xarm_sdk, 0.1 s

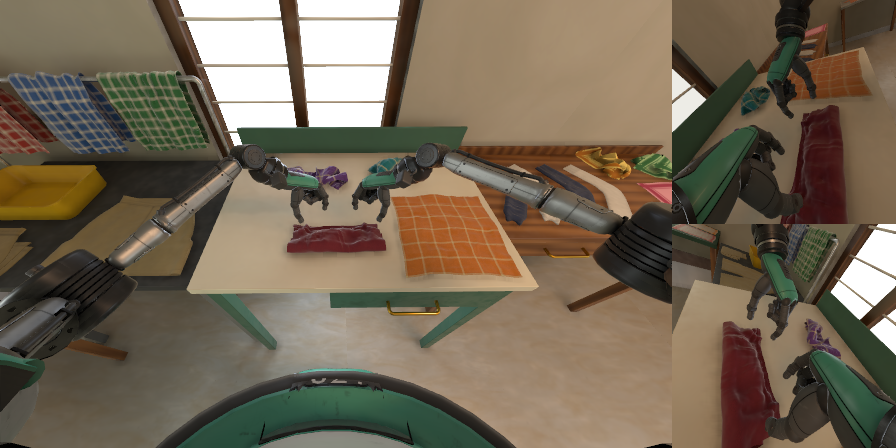R 519 -87 935, -18 13 -98, 59 81 0, 40, tips 15 9 124, 15 85 126, 6 44 74, -10 40 66, -21 39 59. L 513 64 938, -18 -14 -97, -59 81 -1, 40, tips 14 -9 125, 15 -85 125, 6 -44 74, -10 -41 66, -21 -39 60. Base. Head 0 48. Camera 96 0 1393, 64 0 -77, 0 -100 0
right.set_servo_cartesian([519.4, -87.0, 935.3, -179.8, -12.7, 143.8])
right.set_gripper_position(353)
right.move_thumb(14.6, 9.2, 124.5)
right.move_index(15.1, 84.6, 125.8)
right.move_middle(6.0, 43.6, 74.2)
right.move_ring(-9.7, 39.9, 65.9)
right.move_little(-21.3, 38.8, 59.2)
left.set_servo_cartesian([513.0, 64.0, 938.4, -179.6, -12.9, -143.8])
left.set_gripper_position(357)
left.move_thumb(14.4, -8.9, 124.6)
left.move_index(14.7, -84.9, 125.3)
left.move_middle(6.1, -43.6, 74.1)
left.move_ring(-10.0, -40.5, 65.9)
left.move_little(-21.0, -39.1, 59.7)
base.move(0.0, 0.0, 0.0)
head.move(0.1, 48.1)

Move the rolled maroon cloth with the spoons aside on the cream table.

right.set_servo_cartesian([510.7, -86.2, 937.0, -179.9, -14.1, 134.4])
right.set_gripper_position(394)
right.move_thumb(15.6, 5.8, 124.5)
right.move_index(15.1, 87.1, 125.8)
right.move_ring(-9.8, 39.9, 66.0)
right.move_little(-21.1, 38.8, 59.2)
left.set_servo_cartesian([503.4, 57.2, 939.1, -179.5, -14.4, -134.4])
left.set_gripper_position(389)
left.move_thumb(14.5, -6.3, 124.5)
left.move_index(14.8, -87.4, 125.3)
left.move_middle(6.0, -43.6, 73.7)
left.move_ring(-10.0, -40.6, 66.1)
left.move_little(-20.7, -39.1, 59.8)
base.move(-0.2, 0.0, 0.0)
